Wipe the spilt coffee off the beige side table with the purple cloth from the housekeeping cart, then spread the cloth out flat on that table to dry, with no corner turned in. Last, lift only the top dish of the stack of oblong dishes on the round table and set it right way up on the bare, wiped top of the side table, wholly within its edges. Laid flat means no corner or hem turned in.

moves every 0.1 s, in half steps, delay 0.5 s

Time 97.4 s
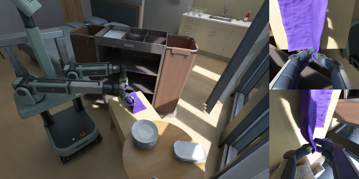C541 R509732465560579507564447556000t500494643i512507644m488507643e447681457 L484732519499600504406501465000t500507646i512497648m488497647e460670511

R446560478497500510500 L444562478500500521500
R446552478497502510500 L444552478492498521500
R446538476498502508500 L450536479482496520500
R452526478498500508500 L455522483478496519500
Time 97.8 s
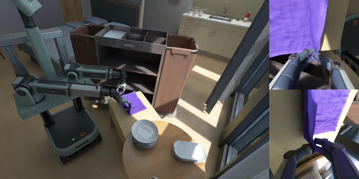C541 R500745461556583506566451556000t500494643i512507644m488507643e441690454 L475745515484598508407488465000t500507646i512497648m488497647e460681507

R467514484 L472510488482498512500
hold
hold
L498498499
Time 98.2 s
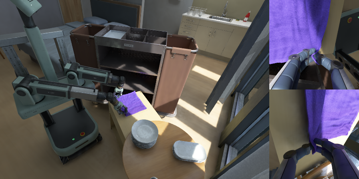C541 R491754458552586505569455557000t500494643i512507644m488506643e435696452 L465755511472596505410476465000t500507646i512497648m488497647e458689505

hold
hold
hold
R493498496
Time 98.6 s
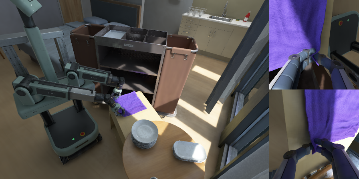C541 R487757456550587504570457557000t500494643i512507644m488506643e432697451 L462756510467594497411468466000t500507646i512497648m488497647e458691508

R486498492
R480498490
R480498490
R486498492
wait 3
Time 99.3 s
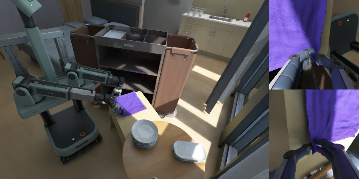C541 R485756455550587504570457557000t500494643i512507644m488506643e431697450 L462756510467594497411468466000t500507646i512497648m488497647e458691508

Rt500489502i500512503m500512503 Lt500469480i500526484m500525485
Rt500471502i500527503m500528504 Lt500481488i500515491m500514491
Rt500466501i500532503m500532503 Lt500504497i500492498m500491498
Rt500480500i500519501m500519501 Lt500522500i500476499m500479499
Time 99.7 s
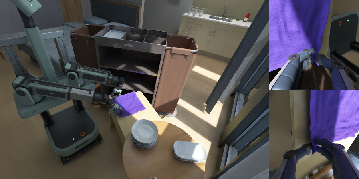C541 R483756454550587504570457557000t500494643i512507644m488506643e429697449 L462756510467594497411468466000t500507646i512497648m488497647e458691508

Rt500492501i500505500m500505500 Lt500526501i500473500m500475500
Rt500496502i500497500m500497500 Lt500523501i500476500m500476501
Lt500510500i500489500m500488500
Lt500502500
R500504500t500495502 L501498498
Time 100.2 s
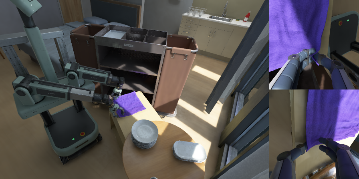C541 R483756454550587504570457557042t500471644i512531647m488531647e429697449 L462756510467594497411468466000t500508644i512494646m488494646e458691508

Rm500499500 Li500498500
R500502500t500494502 L501496498
R497496497t500494501 L497484497499500504500i500498501
R495484496 L493466496500500508500i500498501
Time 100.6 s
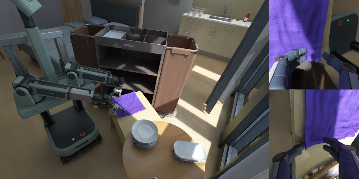C541 R483756454550587504570457557043t500470645i512530647m488531647e429697449 L462756510467595497411468466044t500532646i512471646m488470646e458691508

R493464496t500494501 L492438498499500512500i500500501
R495442495t500498500 L501414498499500510500i500501500
R501422490t500503500 L527402499499500502500
R509412484t500504499 L556402499502500492500
R519406470 L584414497503500490500
R527406458 L604424494502500492500
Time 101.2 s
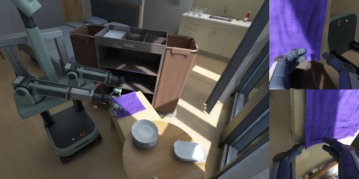C541 R483755454549587504570457557047t500466646i512530647m488530647e428695449 L461753509465594497412466466045t500531646i512469647m488470646e459688508

R530412444 L612434492
R530422438 L612440492
R527436441 L595448494
R522450450 L574460494
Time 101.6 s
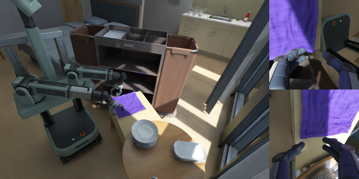C541 R483742452550587504570457557046t500467646i512530647m488530647e429683447 L466737509465594497412466466045t500531646i512470647m488470646e465676508

R513468468 L545474496
R506484485
hold
hold
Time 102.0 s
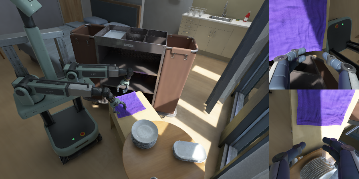C541 R488727443549587504570457557045t500468645i512530647m488530647e434672439 L485726508467594497412468466045t500531646i512470647m488470646e482667507

hold
L505512481500498494500
L512528458501496488500
L520550429502494480500
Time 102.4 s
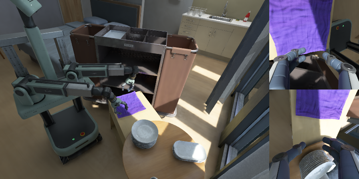C541 R491722438549587504570457557045t500468645i512530647m488530647e435669436 L493722508467594497412468466045t500531646i512470647m488470646e488665507

R499498498 L526564408503494474500
L529574396504492470500
L531576392505492468500
L530578394502492470500
L528580402502492471500
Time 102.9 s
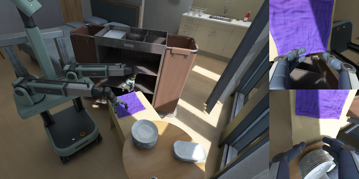C541 R491722438550587504570457557045t500468645i512530647m488530647e435669436 L494725504471596497411472465045t500531646i512470647m488470646e487668502

L524578422502494478500
L518574443
L512566464
L508554477499500498500
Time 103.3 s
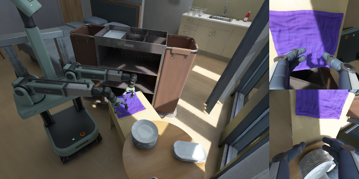C541 R491722438550587504570457557045t500468645i512530647m488530647e435669436 L500738487487599499409488460044t500531646i512470647m488470646e482677487

L503534488
hold
hold
hold
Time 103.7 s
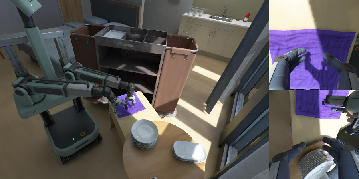C541 R491722438550587504570457557045t500468645i512530647m488530647e435669436 L504752474498600500409499458044t500531646i512470647m488470646e481687478

L501498498
hold
hold
hold
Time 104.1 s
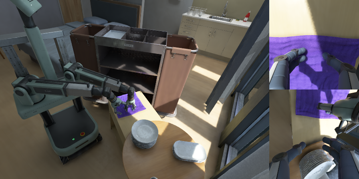C541 R491722438550587504570457557045t500468645i512530647m488530647e435669436 L505758472499600500409499457044t500531646i512470647m488470646e481691477

L498500499
hold
L498502499
hold
L500500500
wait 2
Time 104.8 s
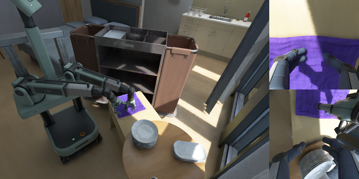C541 R491722438550587504570457557045t500468645i512530647m488530647e435669436 L505758472499600500409499457044t500531646i512470647m488470646e482691477

hold
L501500496
L502500494
L502500492
L502500492
L502500492
L502500492
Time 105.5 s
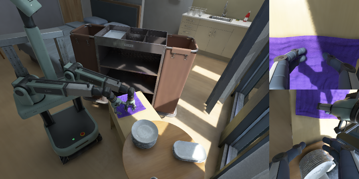C541 R491722438550587504570457557045t500468645i512530647m488530647e435669436 L505758472499600500409499458044t500531646i512470647m488470646e482691477

L502500492m500500501
L502500492
hold
Lt500499500
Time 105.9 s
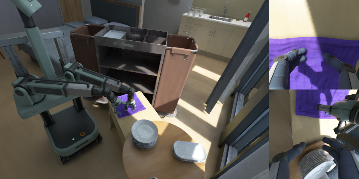C541 R491722438550587504570457557045t500468645i512530647m488530647e435669436 L505758471499600500410499457044t500531646i512470647m488470646e482692476

hold
hold
R491482487499500502500 L500478500500500500500t500513500i500487500m500487500
R483462472498500506500 L499452502500498500500t500529499i500472499m500472499
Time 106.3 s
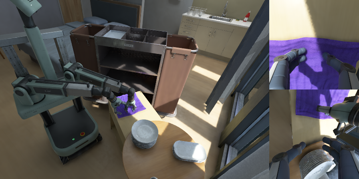C541 R491722438550587504570457557045t500468645i512530647m488530647e435669436 L506758470499600500410499457044t500531646i512470647m488470647e482692475

R471438450497498512500 L496420513500492500500t500537499i500460498m500461498
R460422435498498516500 L492402529500482500500t500535499i500468499m500468499
R452418422497498518500 L485396552501466498500t500521500i500482500m500482500
R444420413495498517500 L482398572501452498500t500509500i500491500m500490500
R436432405495496519500 L477400587499442498500t500502500m500496500
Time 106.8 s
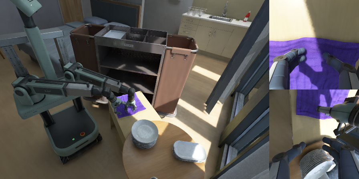C541 R490720436549587504570458557045t500468645i512530647m488530647e435667435 L506756470500600500410500457064t500541646i512460647m488460647e482689475

R430444401495496519500 L476402593499436498500
R425454398495496519500 L473404594499434498500
R423460399495498519500 L476404593501432498500
R423462397495498517500 L476406593501430498500
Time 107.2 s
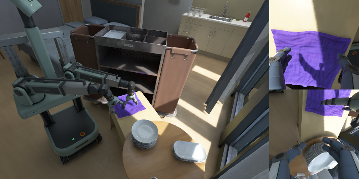C541 R482707424540592503573466559045t500468645i512530647m488530647e433654425 L504739477500600500418500443126t500575646i512428646m488428647e479676481

R423464397495498519500 L476406593501430498500
R423464397495496519500 L474406592501430498500
R423464397495496519500 L474404592499430498500
R425464400495496517500 L476404593499430498500
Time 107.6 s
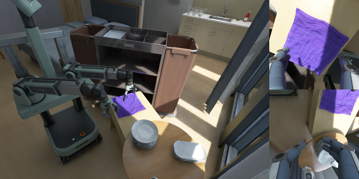C541 R470699407530595501575476562045t500468645i512530647m488530647e427645412 L500723493502600499445500416126t500575645i512426646m488426647e474663494

R426466402495498517500 L476404593501430498500
R436472417496498515500 L476404593501432498500
R450478434496498513500 L476404593501434498500
R470486460 L476406591501436498500
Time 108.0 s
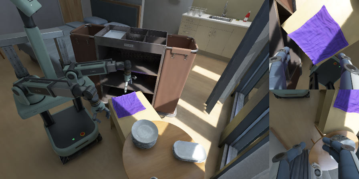C541 R456693389520598498576486564045t500468645i512530647m488530647e421639399 L496707509504600500484500401126t500575645i512426646m488426647e469650507

L477410587501440498500
L479422575501450498500
L483438560500460500500
L490462537500476500500
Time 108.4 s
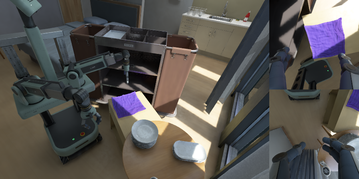C541 R446688376512599496576493565045t500468645i512530647m488530647e417635390 L493692523505600501520500402126t500575645i512426646m488426647e467640516

hold
L499494504
hold
hold
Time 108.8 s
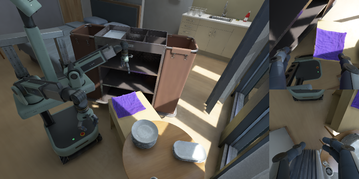C541 R443687372509599496575496565045t500468645i512530647m488530647e416633386 L489677539506600502554499416126t500575645i512426646m488426647e464626529

R498496499 L501496498
R498490499e499492502 L499490498e500492500
R499480498e499482502 L499480498e500482500
R501468498e499470502 L498468499e500470500
R501460498e500462500 L500458500e502460501
R498448499e499450502 L500446500e499448502
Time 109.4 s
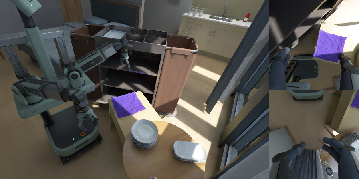C541 R443687372509599496576496565045t500468645i512530647m488530647e416633386 L488675541506600503558499419126t500575645i512426646m488426647e464624531

R498438499e499440502 L501436498e502440501
R498438499e499440502 L499436498e500440500
R501442498e499444502 L499442498e500444500
R501450498e499452502 L498450499e500450500
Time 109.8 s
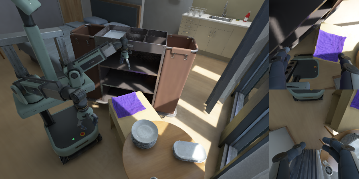C541 R443684372509599495576496565045t500468645i512530647m488530647e416629386 L488671541506600503558499419126t500575645i512426646m488426647e464620531

R501450498e499452502 L498450499e499450502
R498448499e499450502 L500448500e500448500
R498450499e499450502 L501448498e500450500
R498450499e499452502 L501450498e502452501
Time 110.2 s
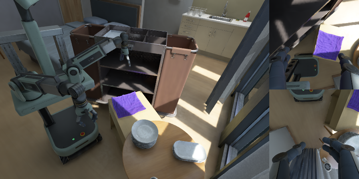C541 R443674372509599495576496565045t500468645i512530647m488530647e416619386 L488661541506600503558499419126t500575645i512426646m488426647e464610531

R499452498e499452502 L499450498e500452500
R501448498e499448502 L498446499e499448502
R501448498e502450501 L498446499e499448502
R500446500e499448502 L498444499e500446500
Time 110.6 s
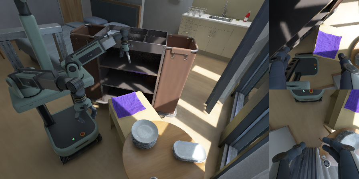C541 R443665372509599495576496565045t500468645i512530647m488530647e416611386 L488653541506600503558499419126t500575645i512426646m488426647e464601531

R498448499e499448502 L499446498e500448500
R498446499e499448502 L501446498e500448500
R499450498e499452502 L501450498e501452502
R499454498e499454502 L500452500e502454501
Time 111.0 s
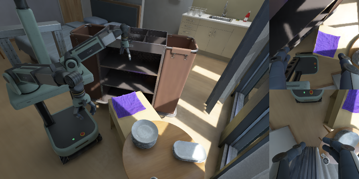C541 R443658372509599495576496565045t500468645i512530647m488530647e416604386 L488645541506600503558499419126t500575645i512426646m488426647e464595531

R499452498e499452502 L498450499e500452500
R499450498e499450502 L498448499e500450500
R500448500e499450502 L499448498e500450500
R500452500e499454502 L499452498e500454500
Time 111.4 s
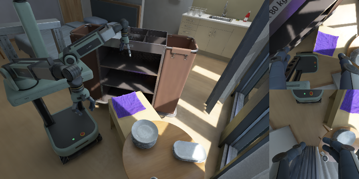C541 R443648372509599495576496565045t500468645i512530647m488530647e416593386 L488635541506600503558499419126t500575645i512426646m488426647e464584531

R500458500e499458502 L499456498e500458500
R499454498e499456502 L501454498e499454502
R499454498e499454502 L500452500e501454502
R499450498e499452502 L500450500e501450502
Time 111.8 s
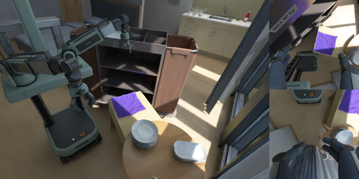C541 R443639372509599495576496565045t500468645i512530647m488530647e416585386 L488627541506600503558499419126t500575645i512426646m488426647e464576531

R498452499e499452502 L498450499e500452500
R500458500e499456502 L499456498e498456499
R501468498e499468502 L499466498e500466500
R501478498 L499480498
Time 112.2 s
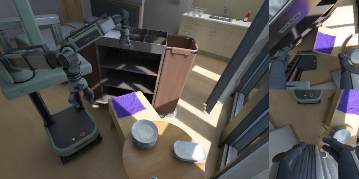C541 R443632372509599496576496565045t500468645i512530647m488530647e416577386 L488619541506600503558499419126t500575645i512426646m488426647e464568531

hold
hold
hold
hold
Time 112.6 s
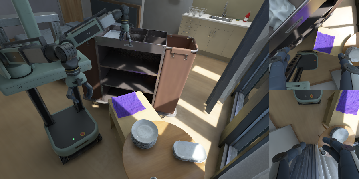C541 R443625372509599495576496565045t500468645i512530647m488530647e416571386 L488612541506600503558499419126t500575645i512426646m488426647e464562531

L486496519500492500500
L469496543499484502500
L448496575498472501500
R498498499 L433496595498464501500
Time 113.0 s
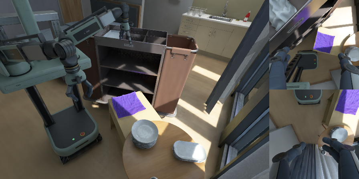C541 R443622372509599496576496565045t500468645i512530647m488530647e416569386 L488610541506600503558499419126t500575645i512426646m488426647e464560531

L422496607498458501500
L417498608497456503500
L414500605499458504500
L412502598499458504500
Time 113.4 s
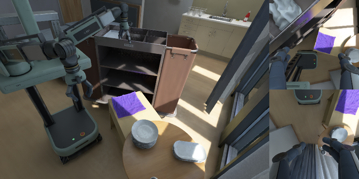C541 R443622372509599496576496565045t500468645i512530647m488530647e416569386 L484610547505600503564499423126t500575645i512426646m488426647e461560536

L410506591499460504500
L409508584499460504500
L409510578499462504500
L409510572499464504500
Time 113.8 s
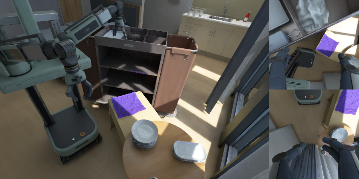C541 R443622372509599496576496565045t500468645i512530647m488530647e416569386 L472610564504600501579498439126t500575645i512426646m488426647e453560547

L418508562499468502500
L430506549499474502500
L456502529499482502500
L478500512
